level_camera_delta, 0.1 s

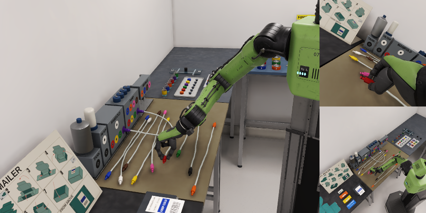R -25 800 1191, -12 99 -8, -96 -10 27, 8, tips 14 35 124, 24 58 126, 6 57 125, -10 42 57. Base. Camera 1720, -3 43 90, 100 6 0

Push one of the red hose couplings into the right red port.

R487449459493501507492t504523491i497486495m500489495r500500500
